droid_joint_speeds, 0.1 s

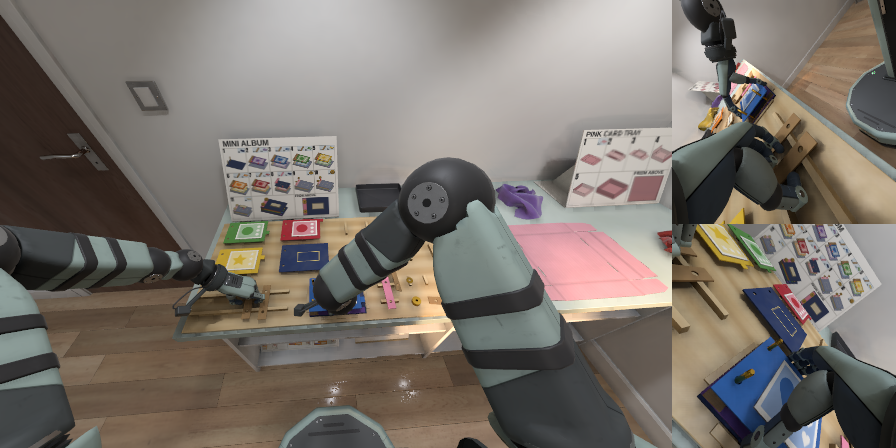R joints 126 -12 42 118 44 23 29, 445 -2 32, 2 1 -100, 100 5 2, 81, tips 13 -18 100, 18 93 102, 3 89 106, -10 91 102. L joints 127 33 4 106 -13 -32 -106, 433 220 20, 0 0 -100, -1 100 0, 19, tips 13 -18 91, 14 -61 92, 5 -37 62, -8 -33 55. Torso joints 680. Base. Camera 135 -3 616, 71 -4 -71, -6 -100 0

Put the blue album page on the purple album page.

[-0.17, 0.07, 0.08, -0.04, 0.16, 0.09, -0.05, 0.00, 0.000, 0.000, 0.000, 0.000, 0.000, 0.000, 0.000, 0.000, 0.000, 0.000, 0.000, 0.000, -0.02, 0.00, 0.00, 0.00, -0.01, 0.01, -0.01, 0.76, 0.000, 0.000, 0.000, 0.000, 0.000, 0.000, 0.000, 0.000, 0.000, 0.000, 0.000, 0.000, 0.007, 0.000, 0.000, 0.00]
